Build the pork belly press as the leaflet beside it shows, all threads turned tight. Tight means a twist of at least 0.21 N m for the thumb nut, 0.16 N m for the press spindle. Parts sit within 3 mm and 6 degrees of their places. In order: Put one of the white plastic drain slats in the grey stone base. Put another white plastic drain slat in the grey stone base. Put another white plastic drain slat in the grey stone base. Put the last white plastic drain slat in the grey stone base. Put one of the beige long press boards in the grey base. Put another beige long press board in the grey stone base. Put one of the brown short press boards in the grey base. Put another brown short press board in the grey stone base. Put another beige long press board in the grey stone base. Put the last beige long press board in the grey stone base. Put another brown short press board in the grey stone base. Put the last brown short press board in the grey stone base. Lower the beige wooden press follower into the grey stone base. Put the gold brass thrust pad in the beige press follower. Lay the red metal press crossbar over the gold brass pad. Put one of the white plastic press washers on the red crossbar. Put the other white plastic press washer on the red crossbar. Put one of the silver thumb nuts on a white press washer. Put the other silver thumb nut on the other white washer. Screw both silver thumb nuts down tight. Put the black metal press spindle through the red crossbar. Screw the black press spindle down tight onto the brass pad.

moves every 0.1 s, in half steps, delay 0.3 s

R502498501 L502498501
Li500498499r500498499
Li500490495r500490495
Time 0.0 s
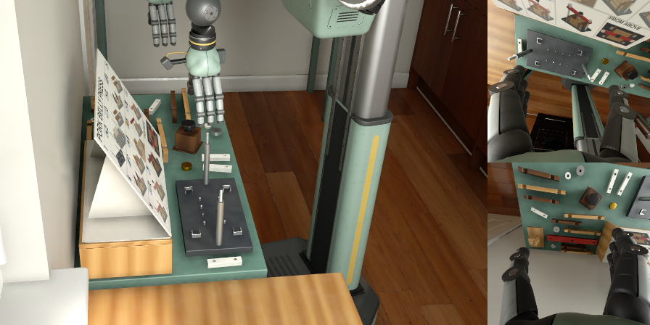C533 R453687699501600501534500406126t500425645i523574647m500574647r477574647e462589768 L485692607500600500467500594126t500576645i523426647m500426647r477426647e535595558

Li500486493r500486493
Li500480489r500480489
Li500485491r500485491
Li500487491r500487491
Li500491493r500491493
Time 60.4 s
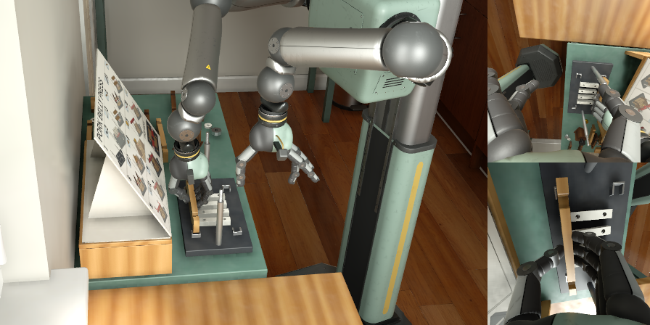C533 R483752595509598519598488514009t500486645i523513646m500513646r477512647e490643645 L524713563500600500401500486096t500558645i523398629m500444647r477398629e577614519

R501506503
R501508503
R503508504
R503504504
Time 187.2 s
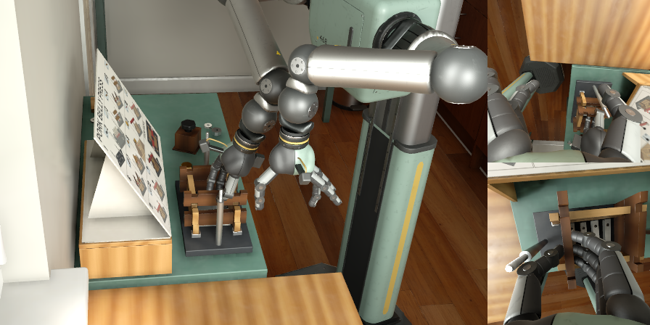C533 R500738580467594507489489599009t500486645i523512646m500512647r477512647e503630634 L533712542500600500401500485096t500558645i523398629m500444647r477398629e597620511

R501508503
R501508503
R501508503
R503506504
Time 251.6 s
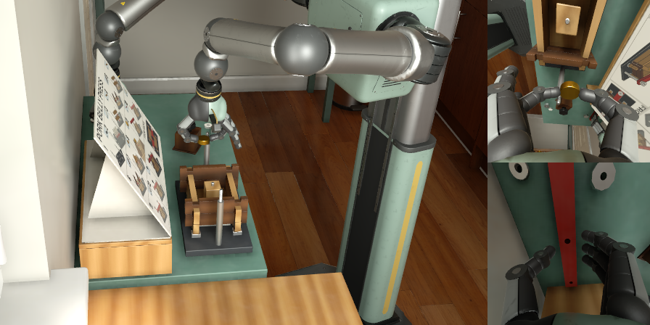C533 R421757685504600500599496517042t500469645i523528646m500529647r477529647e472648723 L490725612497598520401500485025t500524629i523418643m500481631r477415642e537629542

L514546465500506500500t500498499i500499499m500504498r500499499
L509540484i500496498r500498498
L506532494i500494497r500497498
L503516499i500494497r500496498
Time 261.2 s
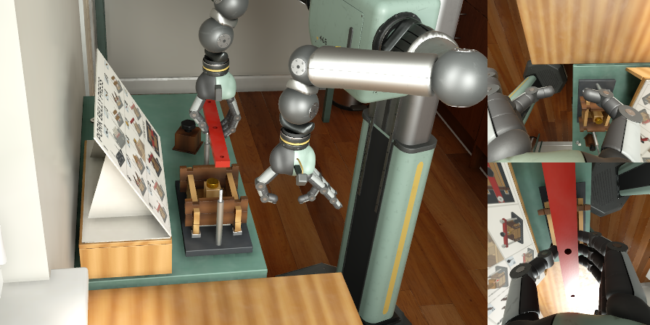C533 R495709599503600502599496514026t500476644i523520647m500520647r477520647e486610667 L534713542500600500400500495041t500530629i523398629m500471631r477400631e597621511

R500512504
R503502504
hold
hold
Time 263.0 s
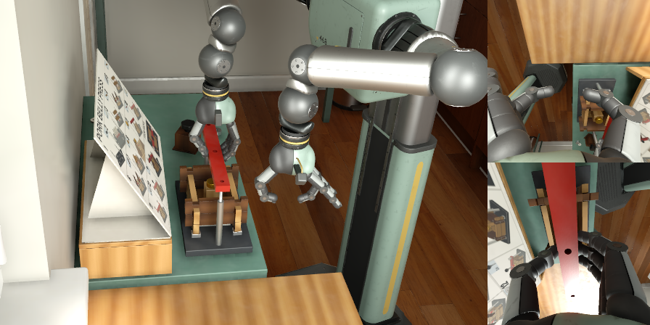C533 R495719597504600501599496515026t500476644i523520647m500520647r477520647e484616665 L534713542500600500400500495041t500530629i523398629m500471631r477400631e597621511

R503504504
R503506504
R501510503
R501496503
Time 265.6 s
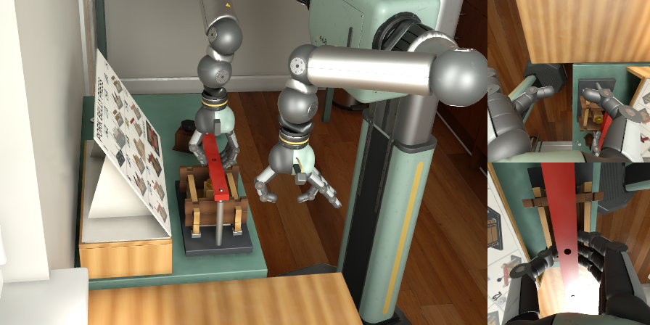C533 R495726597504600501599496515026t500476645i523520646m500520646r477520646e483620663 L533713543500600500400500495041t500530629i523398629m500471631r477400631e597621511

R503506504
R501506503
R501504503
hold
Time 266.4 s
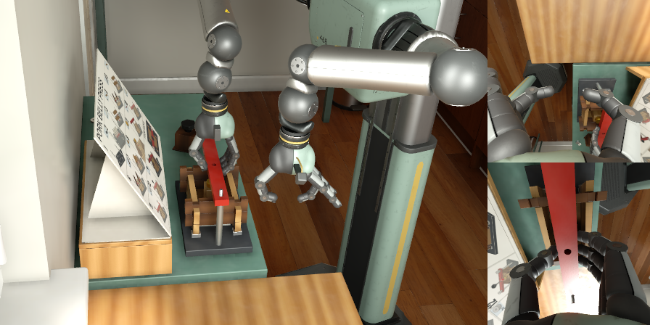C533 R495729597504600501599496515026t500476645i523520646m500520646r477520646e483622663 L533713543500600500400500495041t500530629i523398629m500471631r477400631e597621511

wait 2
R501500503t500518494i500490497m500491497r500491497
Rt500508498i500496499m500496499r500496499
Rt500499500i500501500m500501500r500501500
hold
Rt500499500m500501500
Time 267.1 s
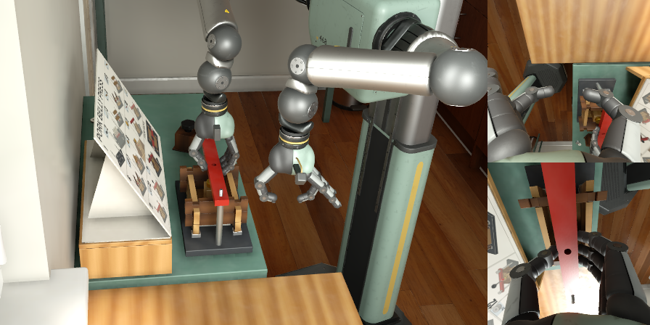C533 R495729597504600501599496515028t500475645i523521646m500521647r477521646e482622663 L533713543500600500400500495041t500530629i523398629m500471631r477400631e597621511

Ri500501500r500501500
Rt500498500i500502500m500502500r500502500
Rt500494500i500508500m500507500r500507500
Rt500493500i500507500
Rt500496500i500505500
Rt500499500
Rt500501500
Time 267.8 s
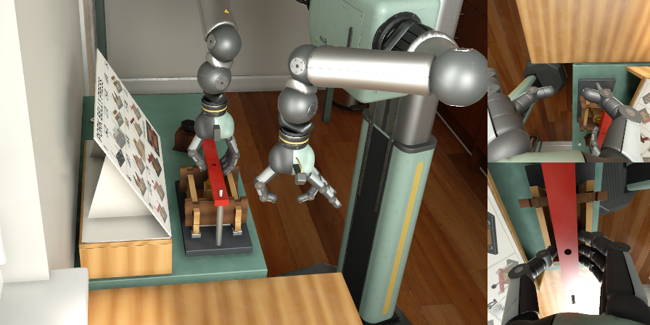C533 R495729597504600501599496515037t500471645i523526646m500525647r477526647e482622663 L533713543500600500400500495041t500530629i523398629m500471631r477400631e597621511

hold
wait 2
R501488503
R503478504
R502470505
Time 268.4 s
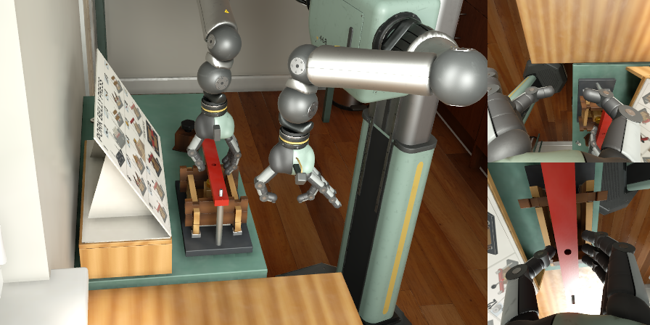C533 R495729597504600501599496515042t500469645i523529647m500529647r477529647e482622663 L533713543500600500400500495041t500530629i523398629m500471631r477400631e597621511

R500464504
R501472503
hold
hold
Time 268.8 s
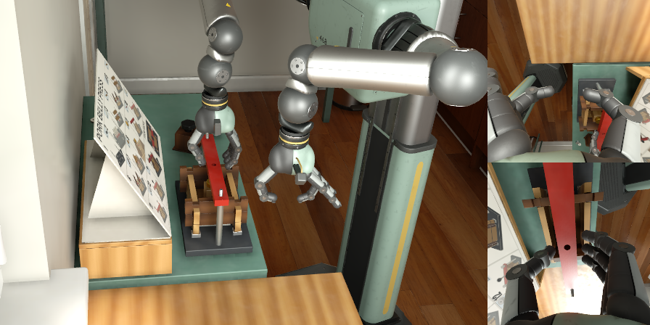C533 R495723597504600501599496515042t500469645i523529647m500529647r477529647e483618664 L533713543500600500400500495041t500530629i523398629m500471631r477400631e597621511

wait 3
Rt500496501i500508502m500505501r500508502
Rt500482504i500527504m500518503r500527504
Rt500468503i500548497m500533502r500548497
Rt500463500i500557486m500537499r500557486
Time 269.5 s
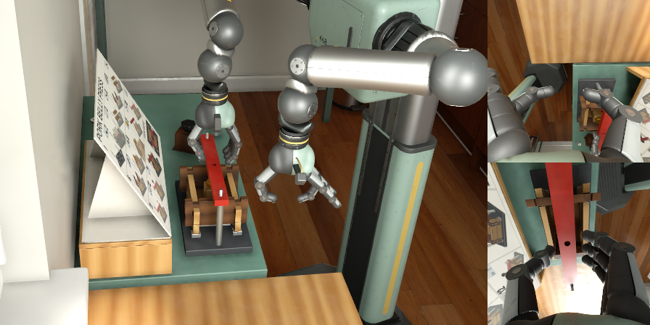C533 R495722597504600501599496515042t500469645i523529647m500529647r477529647e483618665 L533713543500600500400500495041t500530629i523398629m500471631r477400631e597621511

Rt500469497i500547481m500529497r500547481
Rt500480496i500528484
Ri500514490r500514490
hold
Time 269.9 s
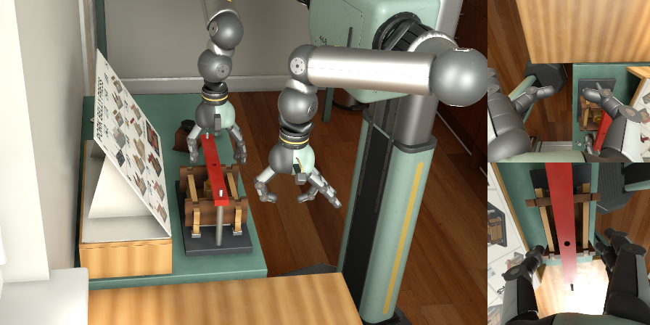C533 R495722597504600501599496515107t500439649i523581643m500563649r477582643e483618665 L533713543500600500400500495041t500530629i523398629m500471631r477400631e597621511

Rt500498499
R501486503
R500472504
R499474515
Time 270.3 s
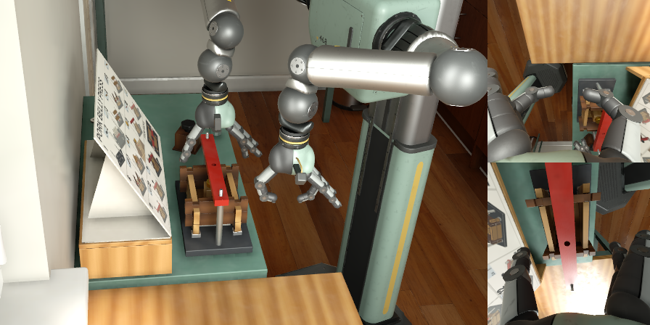C533 R495722597504600501599496515126t500425646i523601631m500574647r477602630e483618665 L533713543500600500400500495041t500530629i523398629m500471631r477400631e597621511

R497488530t500501500m500499500
R493500551t500504500m500496500
R487508570t500508500m500492500
R485514587500504500500t500510499m500490499e478496570
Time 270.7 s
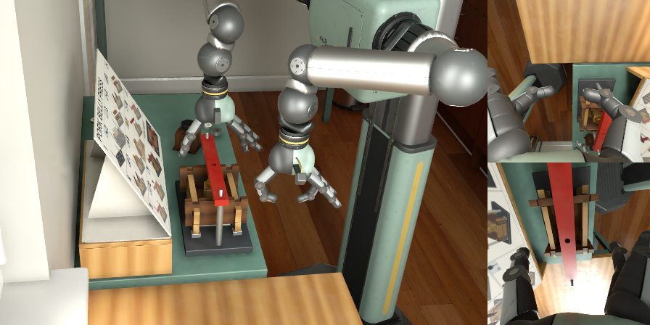C533 R495718599504600501599496515126t500425645i523602629m500574647r477602630e483615668 L533713543500600500400500495041t500530629i523398629m500471631r477400631e597621511

R484516598500510500500t500510499m500490499
R486518602500514500500t500509499m500490499
R488522603502514501500t500507500m500490500
R489526601501514503500t500506500m500489500
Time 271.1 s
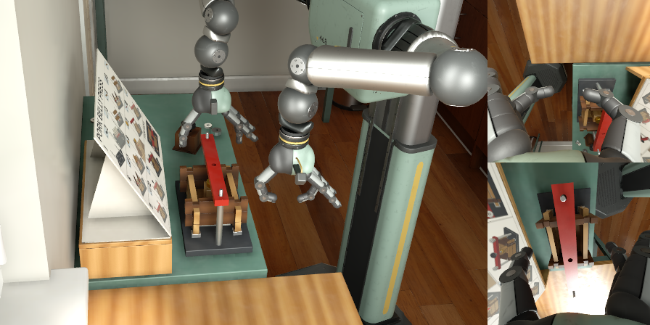C533 R492720615504600501599496512112t500434645i523602629m500564647r477602630e478615684 L533713543500600500400500495041t500530629i523398629m500471631r477400631e597621511

R490526599499516502500t500506500m500489500e493518585
R492528600500516500500t500507500m500488497e498516588
R493528601502516501500t500508499m500489492
R496530600501516503500t500508499m500489488
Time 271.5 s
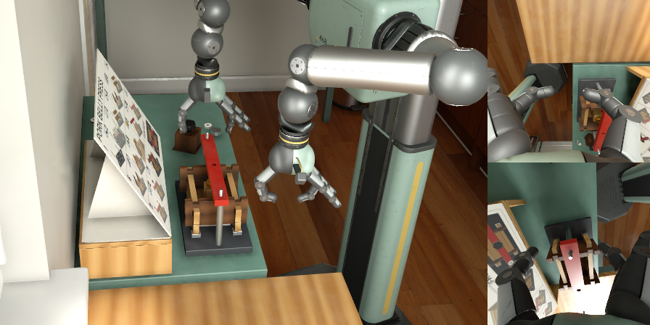C533 R489725637503600500600497501092t500442645i523602629m500551647r477602630e475618704 L533713543500600500400500495041t500530629i523398629m500471631r477400631e597621511

R499532599501516503500t500509499m500490487e509550598
R501536600502516501500t500509495m500490491
R502538598500516500500t500509493m500491496e527554605
R502538598499516502500t500509490m500497499e539560605
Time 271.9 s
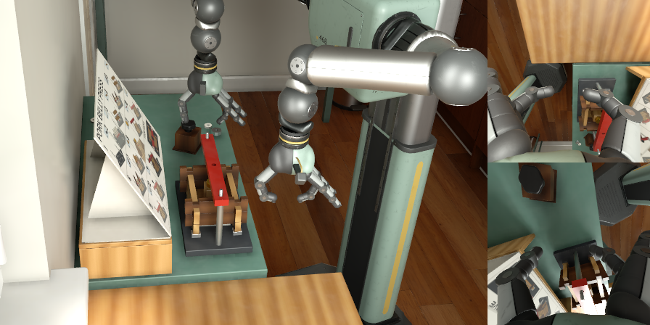C533 R487732659501600500599499489068t500450645i523602629m500536637r477602630e476625725 L533713543500600500400500495041t500530629i523398629m500471631r477400631e597621511

R504540598501516503500t500510488m500496500e547554602
R508540595501512503500t500510491e556550594
R509542593502508501500t500509494e566554592
R510542592t500503501m500498499e576554586 Le496502500
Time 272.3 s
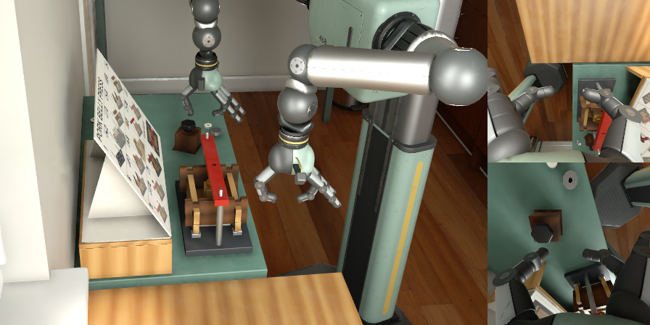C533 R488740680501600499597499477048t500462637i523602629m500527631r477602630e485638749 L533713543500600500400500495041t500530629i523398629m500471631r477400631e597621511

R508542586t500499503i500499501m500492497r500499501e578544574
R507542572t500495501i500500499m500500499r500501499
R507542551t500500499m500502501
R504536527t500501498i500501499
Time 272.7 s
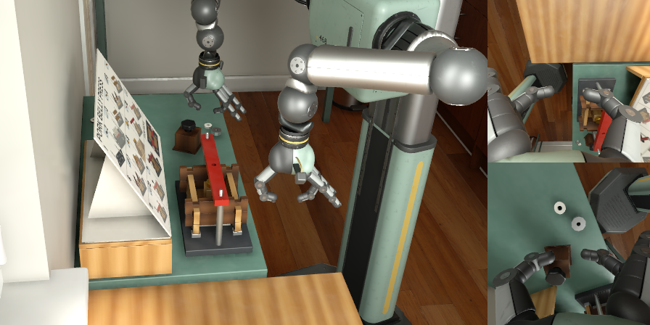C533 R489750700501600500596499472037t500470630i523602629m500525630r477602630e501649768 L533713543500600500400500495041t500530629i523398629m500471631r477400631e597622511

R504530509m500502501
R502516501
Rt500504499
Ri500503497
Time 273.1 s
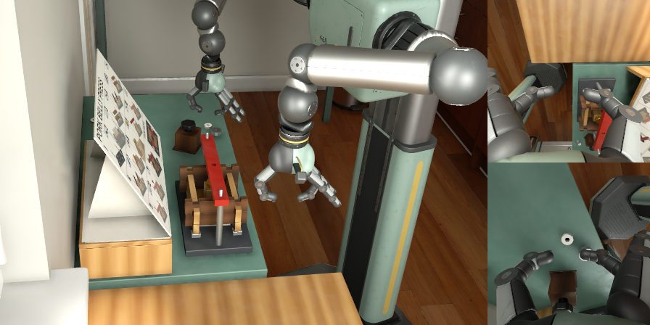C533 R490759710501600500596499472038t500469630i523599632m500525631r477601630e507652772 L533712543500600500400500495041t500530629i523398629m500471631r477400631e596622511

R503498499
Rt500502500
hold
hold
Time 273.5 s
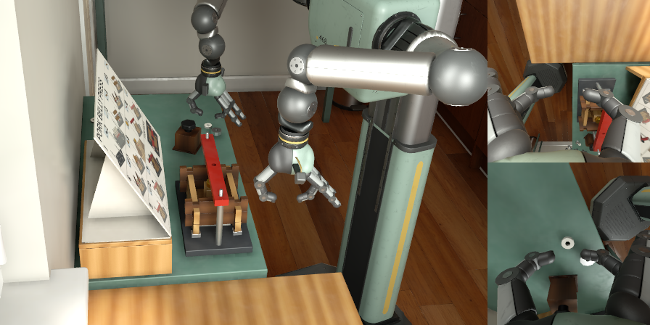C533 R490760710500600500596500472035t500472629i523601631m500525631r477601630e506652772 L533713543500600500400500495041t500530629i523398629m500471631r477400631e597622511

hold
R503500499
R502500496
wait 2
R502516501499502502500
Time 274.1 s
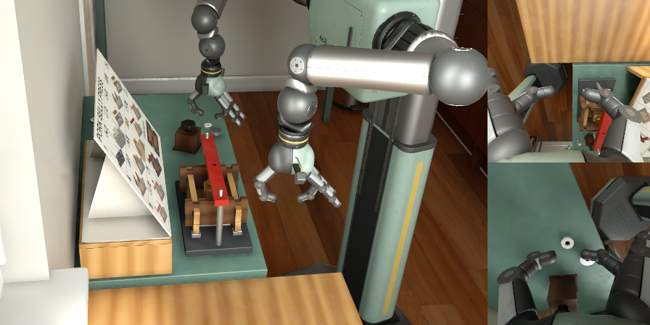C533 R490760710500600500596500472034t500473629i523600631m500525631r477601630e506652772 L533713543500600500400500495041t500530629i523398629m500471631r477400631e597622511

R500532500t500501500i500502498m500498500e493514492
R500534500t500504500m500495500
R500528500
R500514500t500504500m500495500
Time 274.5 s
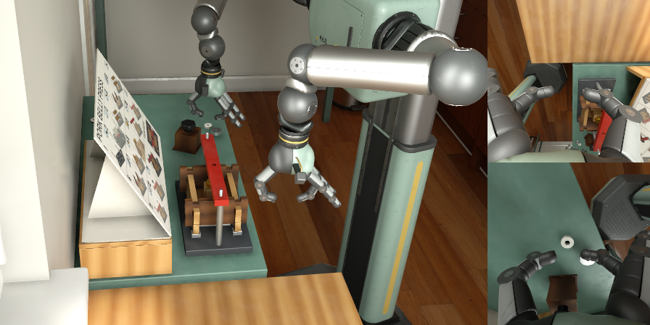C533 R490763709500600500596500471034t500473629i523600631m500525631r477601630e505653771 L533713543500600500400500495041t500530629i523398629m500471631r477400631e597622511

R503504499t500504500m500495500
Rm500495500
Rt500503500m500495500
Rt500504500m500495500
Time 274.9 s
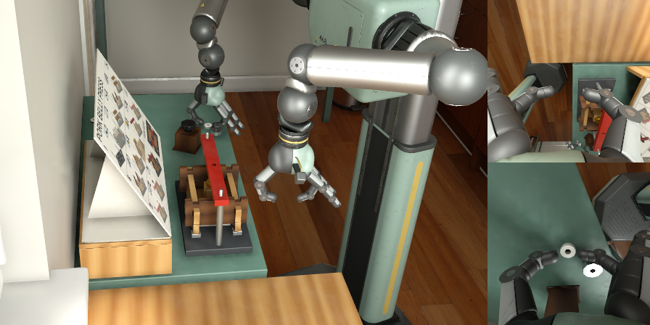C533 R490768709500600500596500471025t500477629i523600632m500520631r477601630e504654770 L533713543500600500400500495041t500530629i523398629m500471631r477400631e597622511

Rt500504499m500495500
Rt500501499m500498500
Rm500497498r500501499
Rt500502498i500500499m500495497r500498501
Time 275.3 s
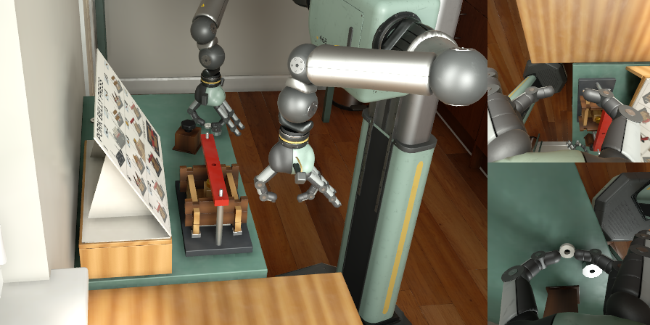C533 R490768709500600500596500471017t500480630i523600632m500514631r477601630e504654770 L533713543500600500400500495041t500530629i523398629m500471631r477400631e597622511

Ri500498502r500497503
Rt500505498i500497503m500494497r500496503
Ri500497503m500493497r500496503
R502498501t500506498i500496503m500492497r500495503
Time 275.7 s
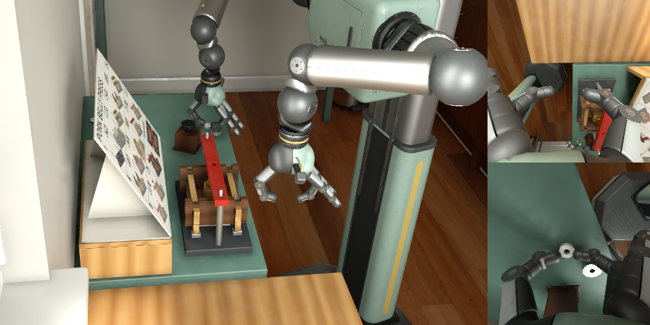C533 R490768709500600500596500471016t500480629i523598633m500513630r477599633e504654770 L533713543500600500400500495041t500530629i523398629m500471631r477400631e597622511

R502492501i500496503m500491496r500493505
R502486501t500506497i500496503r500493504
R503482499i500496503r500493504
R502480496r500493504
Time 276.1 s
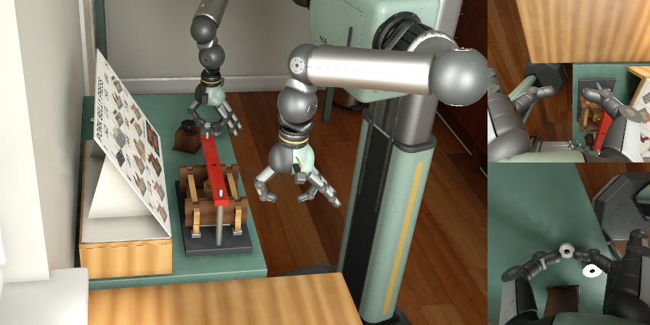C533 R490767709500600500596500471016t500480629i523593637m500514631r477592637e504654770 L533713543500600500400500495041t500530629i523398629m500471631r477400631e597622511

R498474490r500493504
R498468478500498500500r500493504
R498460458500492500500
R494450440500484500500
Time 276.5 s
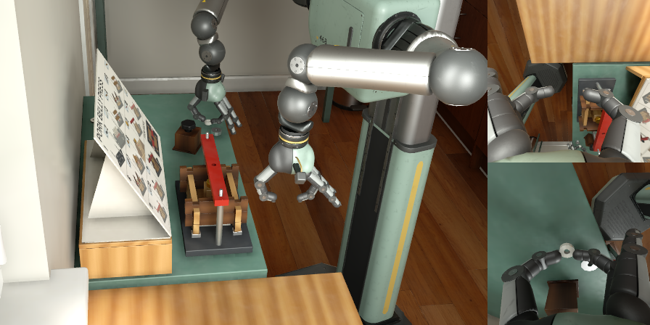C533 R490763708500600499596500471016t500480629i523589640m500514631r477584642e505653771 L533713543500600500400500495041t500530629i523398629m500471631r477400631e597622511

R494444426501474498500
R494440418501468498500
R496440414500466500500e432468420
R497442412500468500500
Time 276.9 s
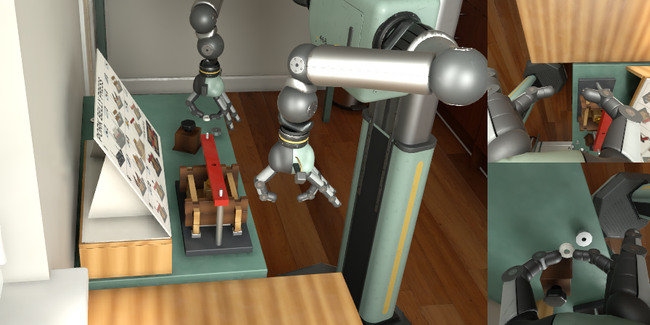C533 R488753696500600499599500483016t500480629i523589640m500514631r477579645e495651763 L533713543500600500400500495041t500530629i523398629m500471631r477400631e596622511

R500444411500466500500e441454407
R503448411500466500500e449446405
R503448411500466500500e459438403
R504450409500468500500e468436399
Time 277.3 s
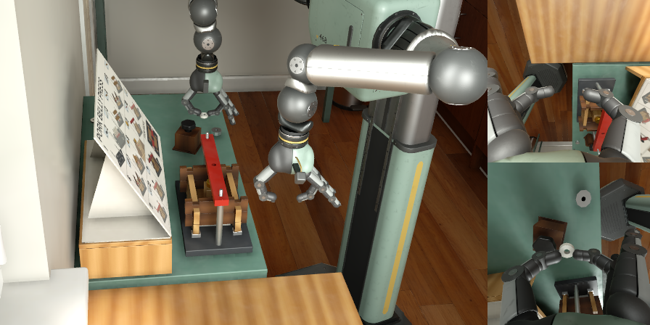C533 R487741677500600500600500508016t500480629i523589640m500513631r477579645e481643745 L533713543500600500400500495041t500530629i523398629m500471631r477400631e596622511

R504454409500468500500e477448399
R506456408500466500500e484458403
R509458407498466499500e496450402
R511460408498470499500e503448406
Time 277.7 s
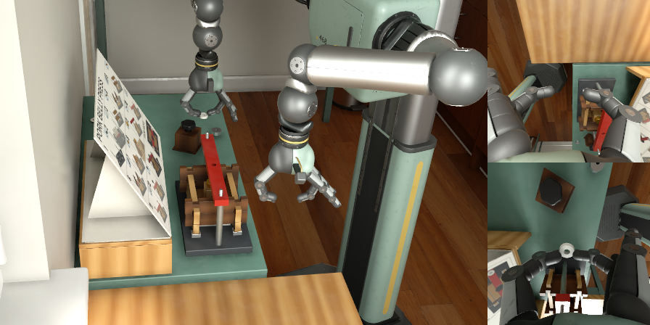C533 R488730657500600500594500533016t500480629i523589640m500513631r477579645e474630723 L533713543500600500400500495041t500530629i523398629m500471631r477400631e597622511

R510466417498480499500e506464417
R511472429498490499500e505482432
R508482447500496500500
R505492466
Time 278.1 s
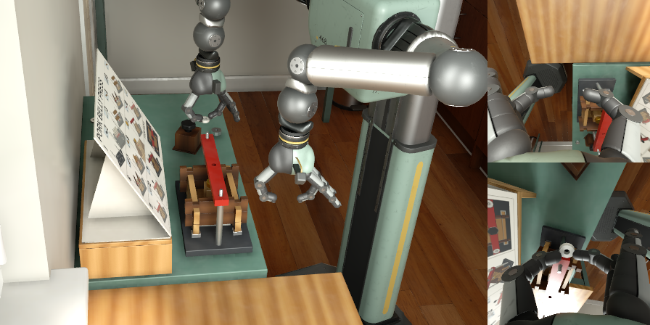C533 R489722637501600500585499552016t500480629i523589640m500513631r477579645e474620703 L533713543500600500400500495041t500530629i523398629m500471631r477400631e597622511

R504506484
R502514496
R501512503
hold
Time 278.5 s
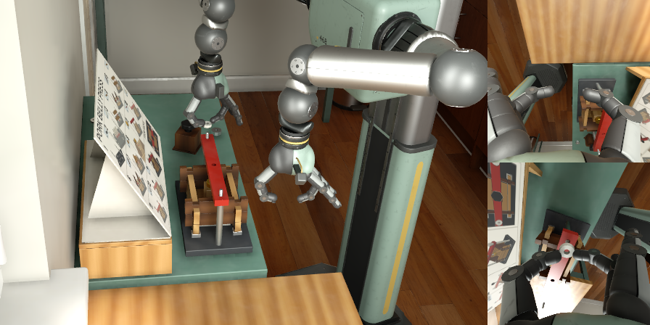C533 R490720628501600501584499554016t500480629i523589640m500513631r477579645e475619694 L533713543500600500400500495041t500530629i523398629m500471631r477400631e597622511

hold
hold
hold
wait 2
R501498507
